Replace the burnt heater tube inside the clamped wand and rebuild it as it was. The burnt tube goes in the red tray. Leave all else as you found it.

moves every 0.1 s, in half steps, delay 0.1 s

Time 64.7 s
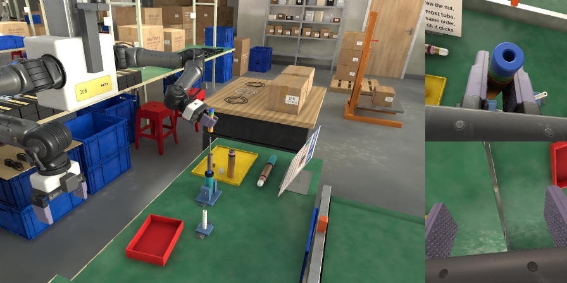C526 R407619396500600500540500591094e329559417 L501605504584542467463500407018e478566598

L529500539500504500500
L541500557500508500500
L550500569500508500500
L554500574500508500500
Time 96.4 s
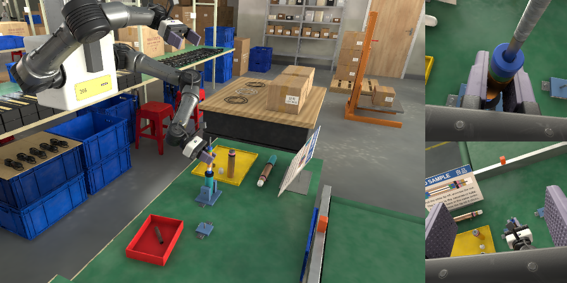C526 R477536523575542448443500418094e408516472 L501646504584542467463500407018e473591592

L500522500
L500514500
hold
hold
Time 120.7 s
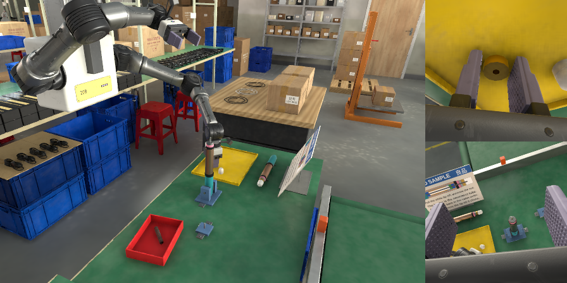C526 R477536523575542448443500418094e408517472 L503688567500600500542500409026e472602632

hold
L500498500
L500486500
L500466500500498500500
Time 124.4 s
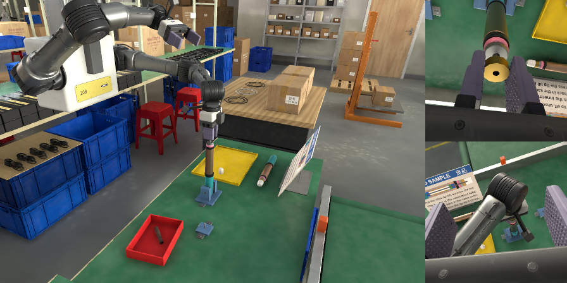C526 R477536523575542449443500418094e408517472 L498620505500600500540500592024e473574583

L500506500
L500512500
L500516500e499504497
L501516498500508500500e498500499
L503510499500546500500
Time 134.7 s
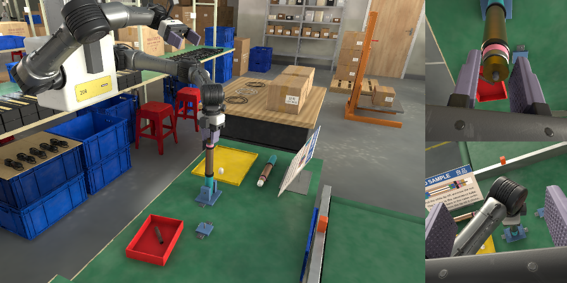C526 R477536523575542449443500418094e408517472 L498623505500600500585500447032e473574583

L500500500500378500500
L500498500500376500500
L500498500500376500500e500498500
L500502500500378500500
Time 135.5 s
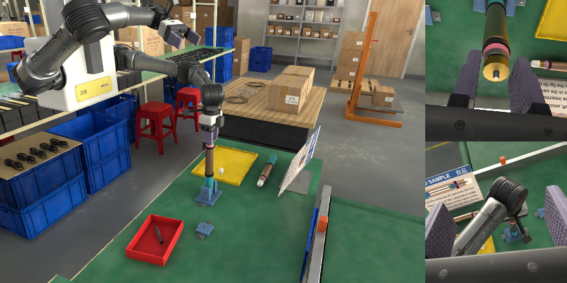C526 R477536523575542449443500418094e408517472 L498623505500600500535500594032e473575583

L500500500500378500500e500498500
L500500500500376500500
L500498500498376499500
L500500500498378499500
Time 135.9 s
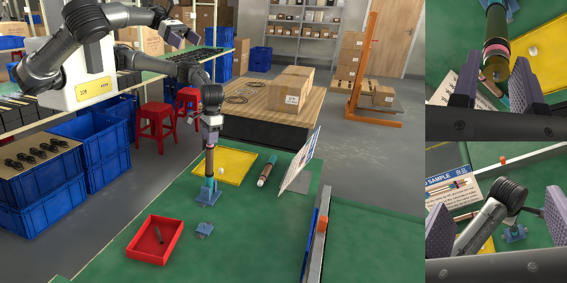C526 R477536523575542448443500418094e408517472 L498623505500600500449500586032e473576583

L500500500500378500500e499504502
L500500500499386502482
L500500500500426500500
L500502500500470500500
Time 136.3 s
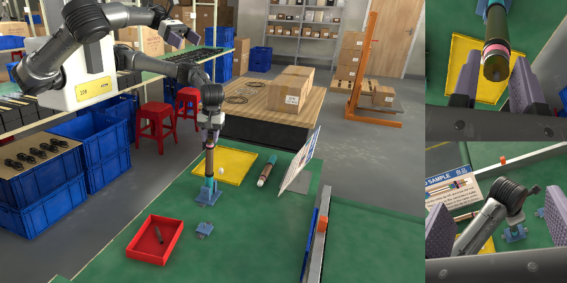C526 R477536523575542449443500418094e408517472 L498623505500600500402500518032e473577583

L500500500
hold
hold
hold
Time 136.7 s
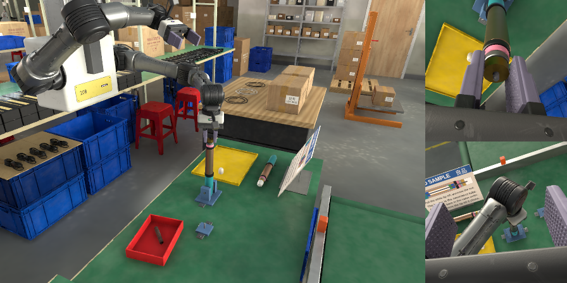C526 R477536523575542448443500418094e408517472 L497624505500600500400500505025e473578583

hold
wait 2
L502500501500550500500e502490501
L502500501500598500500
L502500501500622500500
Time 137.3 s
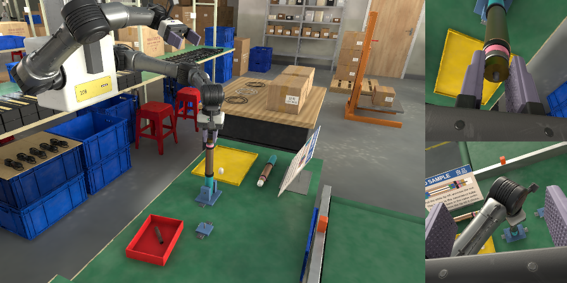C526 R477536523575542448443500418094e408517472 L497624505500600500404500527024e473577583

L502500501500624500500
L502500501500624500500e501490498
L502500501500622500500
L503500499501622498500
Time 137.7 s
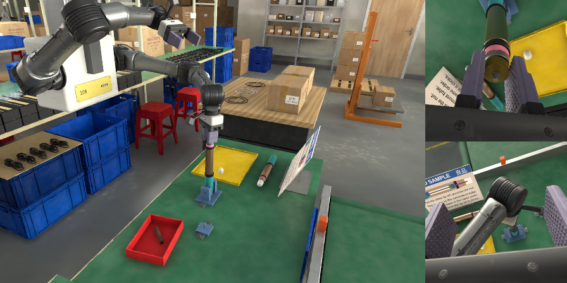C526 R477536523575542449443500418094e408517472 L497624505500600500460500592024e473576583

L503500499501622498500
L503500499500624500500
L503500499500624500500e500496500
L503500499500624500500
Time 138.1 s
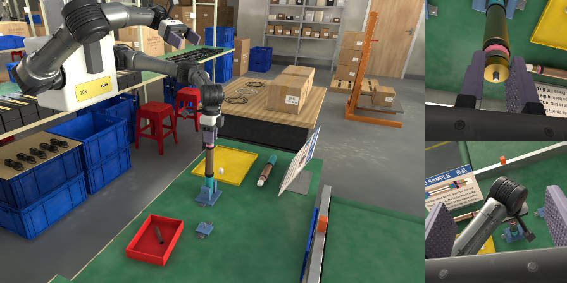C526 R477536523575542449443500418094e408517472 L497624505500600500546500589024e473576583

L503500499500624500500
L503500499498624499500e502496501
L501500498498622499500
L501500498500624500500
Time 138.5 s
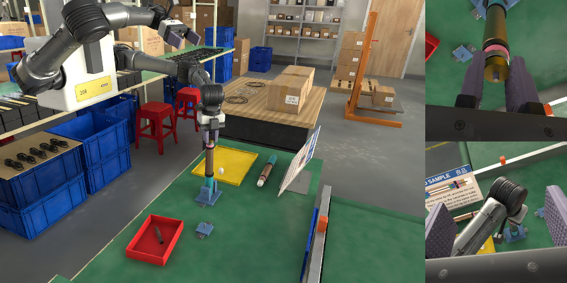C526 R477536523575542449443500418094e408517472 L497624505500600500598500521024e473575583

L501500498500624500500e499496497
L501500498500624500500
L501500498500622500500
L501500498500622500500e499496502
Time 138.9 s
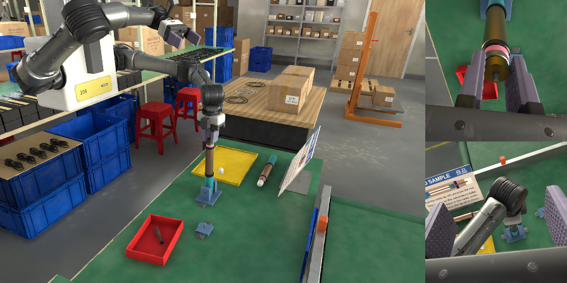C526 R477536523575542449443500418094e408517472 L497624505500600500578500437024e473574583

L501500498500624500500
L500500500500624500500
L500500500500624500500e501496498
L500500500500622500500
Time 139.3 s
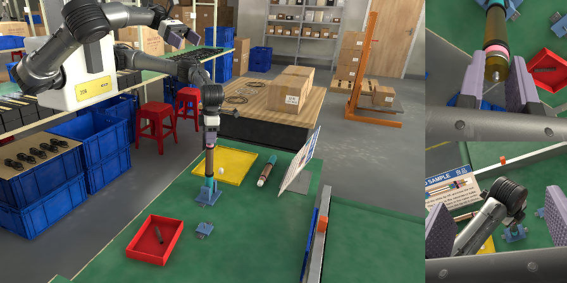C526 R477536523575542448443500418094e408517472 L498624505500600500489500401024e473574583

L500500500500622500500
L500500500500624500500e500498500
L500500500500616500510
L500500500500574500508
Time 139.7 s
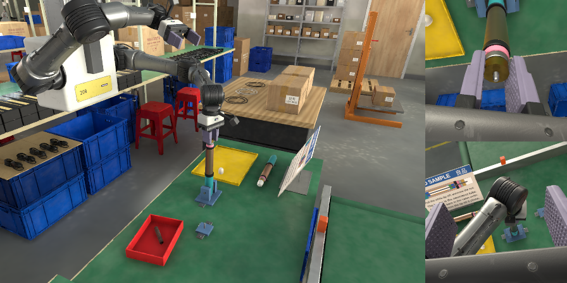C526 R477536523575542449443500418094e408517472 L498624505500600500423500436024e473573583

L500500500500528500500
hold
hold
hold
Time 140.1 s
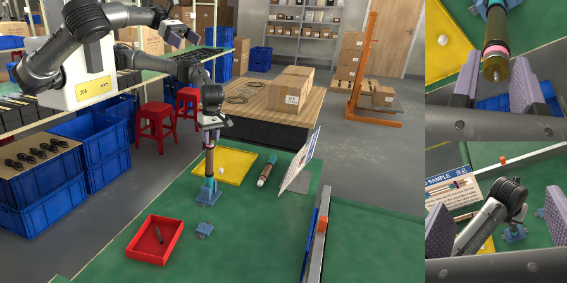C526 R477536523575542449443500418094e408517472 L498624505500600500411500455032e473573583

L500500500500492500500
L500500500500452500500
L500500500500406500500e500498500
L500500500500382500500
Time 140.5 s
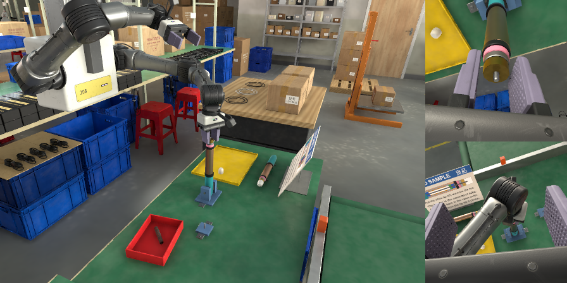C526 R477536523575542449443500418094e408517472 L498624505500600500423500436032e473574583

L500498500500378500500
L500500500500376500500e500500500
L500500500500376500500
L500500500500378500500
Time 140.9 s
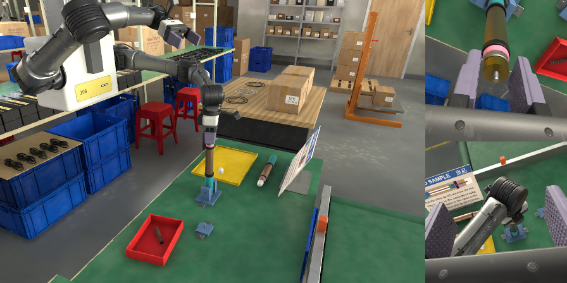C526 R477536523575542449443500418094e408517472 L498624505500600500501500400032e473574583

L500500500500378500500e500502500
L500500500500376500500
L500500500500376500500e501496503
L500500500500376500500
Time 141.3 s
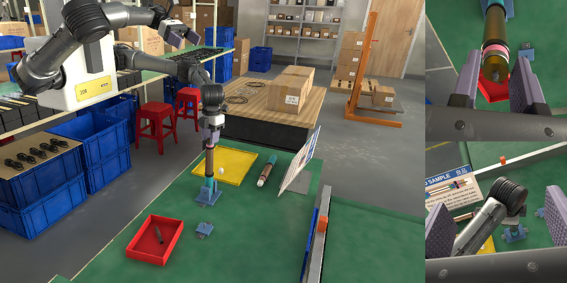C526 R477536523575542449443500418094e408517472 L498624505500600500578500438032e473574583

L500498500500378500500
L500500500500378500500
L500502500500378500500e499504502
L500500500500376500500
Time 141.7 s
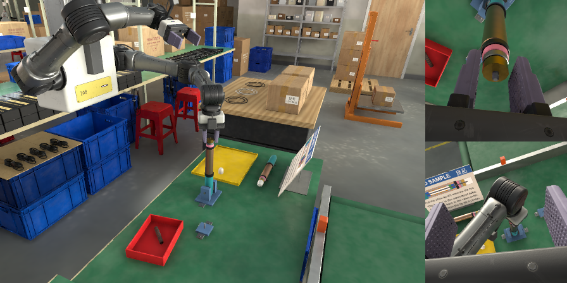C526 R477536523575542449443500418094e407517473 L498624505500600500598500521032e473575583

L500500500500376500500e500498500
L500502500500376500500
L500500500500378500500
L500500500500378500500
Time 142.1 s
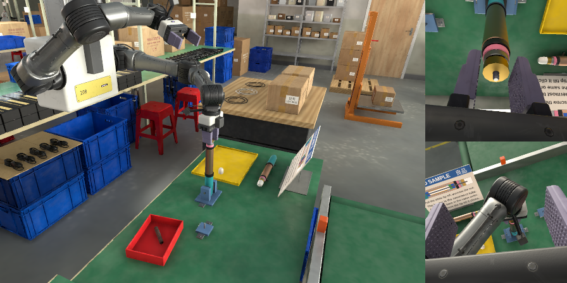C526 R477536523575542449443500418094e408517472 L498624505500600500535500594032e473575583

L500500500500378500500e500500500
L500500500500376500500
L500498500500376500500
L500500500500376500500e499504502
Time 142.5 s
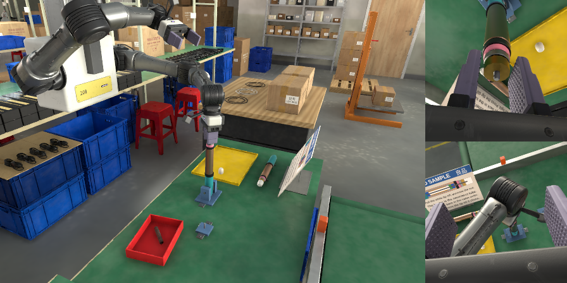C526 R477536523575542449443500418094e408517472 L498624505500600500459500591032e473576583

L500500500498378499500
L500500500498378499500
L500500500500384500482e499504502
L500500500500426500500
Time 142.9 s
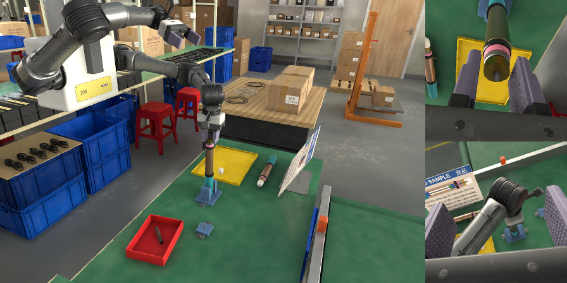C526 R477536523575542449443500418094e408517472 L498624505500600500404500527032e473577583

L500500500500472500500
hold
hold
hold
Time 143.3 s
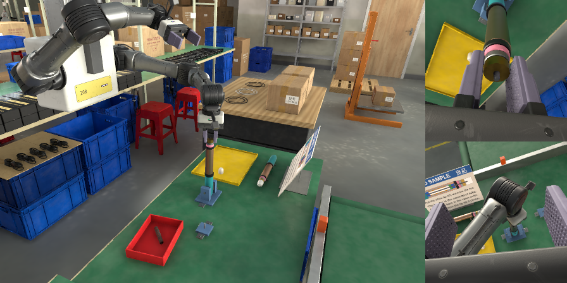C526 R477536523575542449443500418094e408517472 L497624505500600500400500505025e473577583

hold
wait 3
L501500498500548500500
L501500498500598500500
L501500498500622500500e500492500
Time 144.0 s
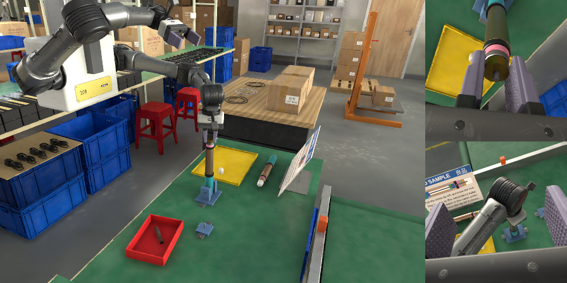C526 R477536523575542449443500418094e408517472 L497624505500600500401500517024e473577583

L501500498500624500500
L500500500500624500500
L500500500500622500500e501494498
L500500500500622500500
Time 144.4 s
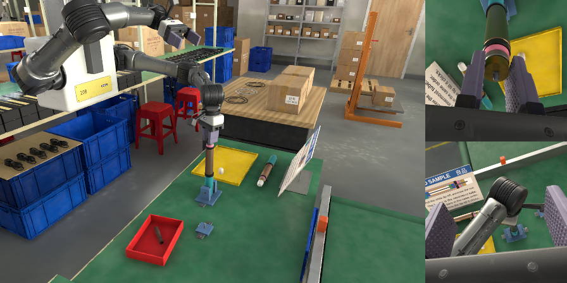C526 R477536523575542449443500418094e408517472 L497624505500600500460500592024e473576583

L500500500500624500500
L500500500500624500500
L500500500500624500500e501490498
L500500500500622500500
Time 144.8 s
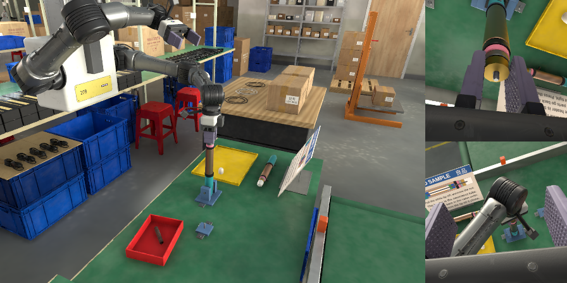C526 R477536523575542448443500418094e408517472 L497624505500600500536500593024e473576583

L500500500500622500500
L500500500500622500500
L500500500500624500500e500494500
L500500500500624500500
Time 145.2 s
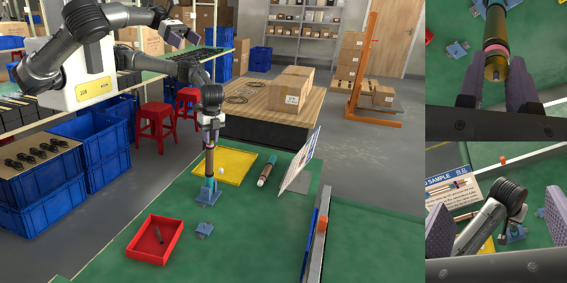C526 R477536523575542449443500418094e408517472 L497624505500600500595500532024e473575583

L500500500500624500500
L502500501500622500500
L502500501500622500500e501494498
L502500501500624500500
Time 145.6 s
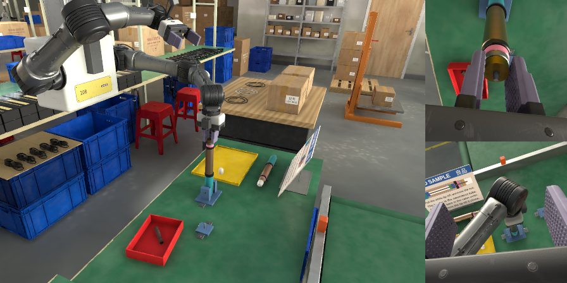C526 R477536523575542448443500418094e408517472 L497624505500600500584500446024e473575583

L500500500500624500500
L501500498500624500500
L503500499500622500500e499496502
L503500499500622500500
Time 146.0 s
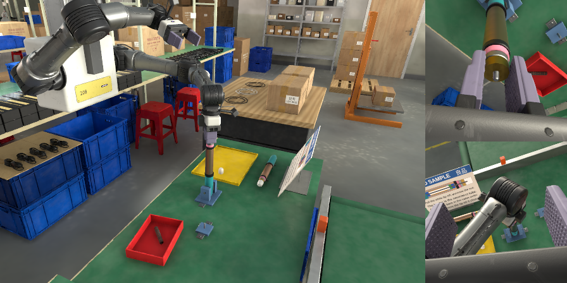C526 R477536523575542449443500418094e408517472 L497624505500600500512500401024e473574583

L503500499500624500500
L503500499500624500500e500494500
L501500498500614500510
L501500498500574500508
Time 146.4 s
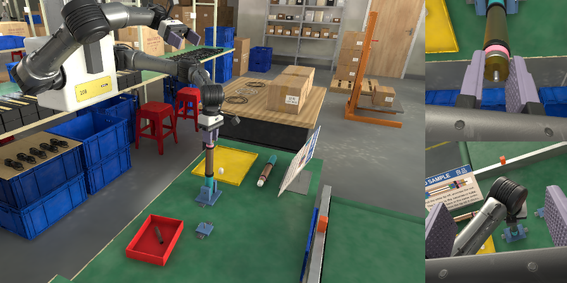C526 R477536523575542449443500418094e408517472 L497624505500600500430500428024e473573583

hold
hold
L500500500500492500500
L499502502500452500500
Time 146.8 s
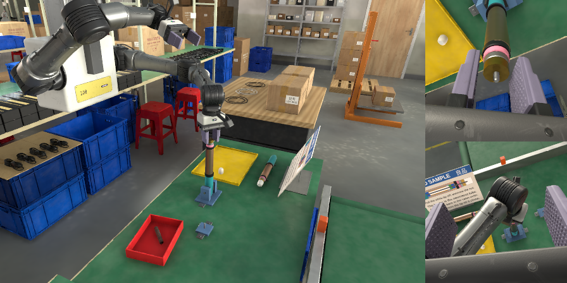C526 R477536523575542448443500418094e408517472 L498624505500600500411500455034e473573583

L499500502500408500500
L500500500500384500500e499496504
L500500500500380500500
L503500499500378500500
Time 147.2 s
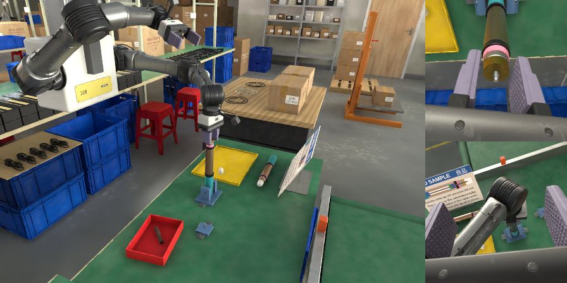C526 R477536523575542449443500418094e408517472 L497624505500600500447500415032e473574583

L500500500500378500500
L500500500500380500500e500502500
L500500500500380500500
L500500500500380500500
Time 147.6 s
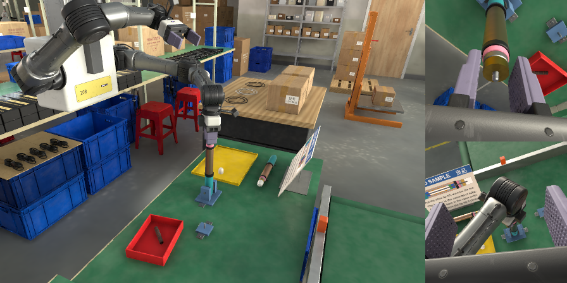C526 R477536523575542449443500418094e408517472 L498624505500600500531500405032e473574583

L500500500500380500500e500500500
L500500500500380500500
L500500500500380500500
L500500500500380500500e500502500
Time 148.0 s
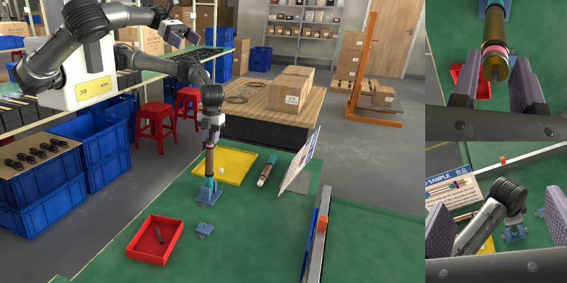C526 R477536523575542449443500418094e408517472 L498624505500600500593500462032e473574583

L500500500500380500500
L500500500500378500500e500500500
L498502499500378500500
L500500500500380500500
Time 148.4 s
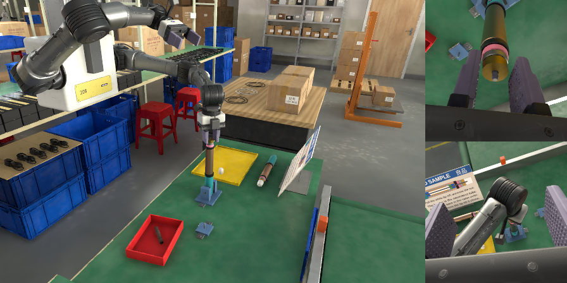C526 R477536523575542448443500418094e408517472 L498624505500600500588500547032e473575583

L500500500499380502500e501498498
L500500500499380502500
L500498500500378500500
L500500500500378500500
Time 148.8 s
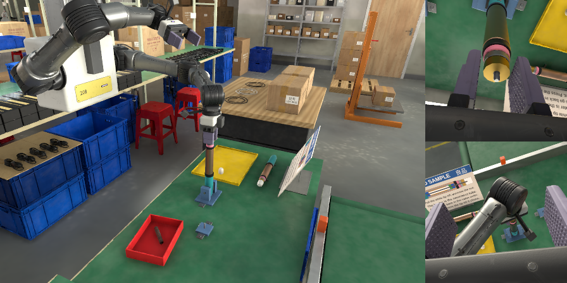C526 R477536523575542449443500418094e408517472 L498624505500600500522500598032e473575583

L500500500500380500500e500500500
L500500500500380500500
L502498501500378500500
L500502500500380500500
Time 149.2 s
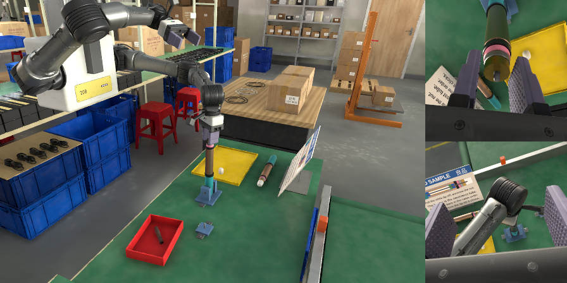C526 R477536523575542449443500418094e408517472 L498624505500600500439500579032e473576583

L500500500500388500482e500502500
L498500499500428500500
L500500500500470500500
L500500500
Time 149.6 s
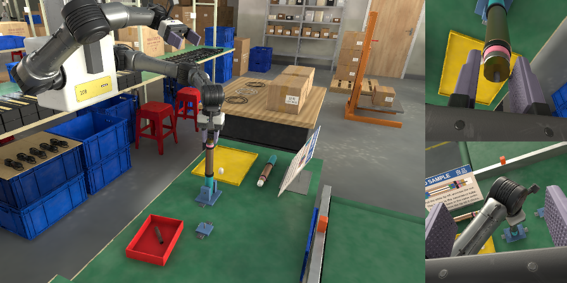C526 R477536523575542448443500418094e408517472 L498624505500600500402500518032e473577583

hold
hold
hold
hold
L502500501500550500500
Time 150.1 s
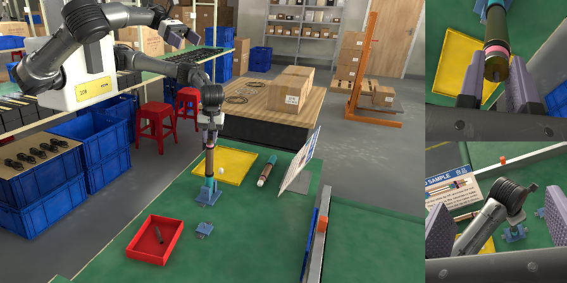C526 R477536523575542449443500418094e408517472 L497624505500600500401500515024e473577583

L502500501500600500500
L502500501500622500500e501494503
L502500501500624500500
L502500501500624500500
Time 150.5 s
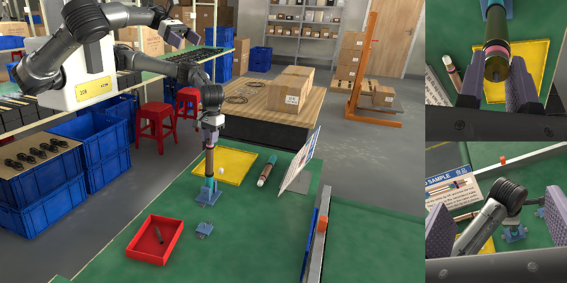C526 R477536523575542448443500418094e408517472 L497624505500600500432500574024e473577583

L503500499500624500500e500492500
L503500499500624500500
L503500499498624499500
L503500499498624499500
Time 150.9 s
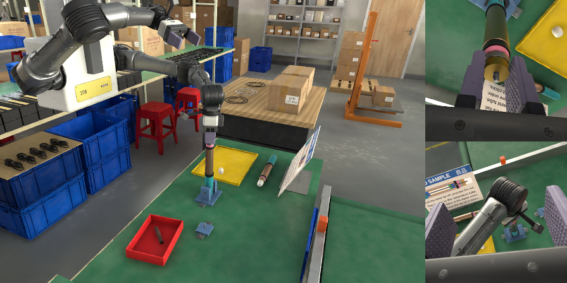C526 R477536523575542449443500418094e408517472 L497624505500600500515500599024e473575583

L503500499500624500500e500492500
L503500499500624500500
L503500499500624500500
L501500498500624500500
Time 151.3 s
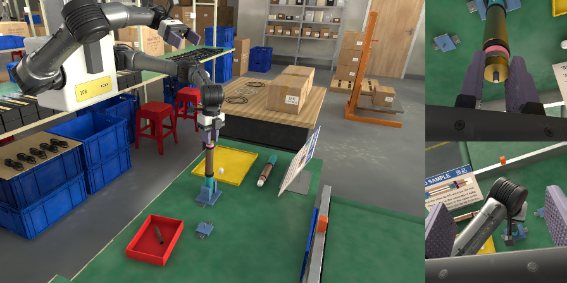C526 R477536523575542449443500418094e408517472 L497624505500600500592500540024e473575583

L501500498500624500500e499498502
L501500498500624500500
L501500498500624500500
L501500498500624500500e500492500
